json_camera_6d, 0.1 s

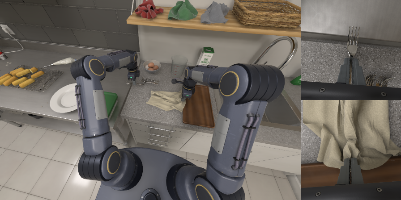R 221 -5 736, 0 59 81, 19 -79 58, 2. L -120 -132 836, 0 59 81, 17 -80 58, 5. Base. Head 11 54. Camera 635, 0 -59 -81
{"right": {"position": [0.221, -0.005, 0.736], "rotation": [-0.981, -0.154, 0.117, 0.193, -0.790, 0.581], "gripper": 0.002}, "left": {"position": [-0.120, -0.132, 0.836], "rotation": [-0.986, -0.136, 0.099, 0.168, -0.797, 0.580], "gripper": 0.005}, "base": [0.000, 0.000, 0.000], "head": [0.199, 0.937]}

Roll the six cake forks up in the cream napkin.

{"right": {"position": [0.213, -0.006, 0.737], "rotation": [-0.981, -0.154, 0.117, 0.194, -0.790, 0.581], "gripper": 0.000}, "left": {"position": [-0.120, -0.129, 0.831], "rotation": [-1.000, -0.009, 0.006, 0.011, -0.808, 0.589], "gripper": 0.003}, "base": [0.000, 0.000, 0.000], "head": [0.199, 0.937]}
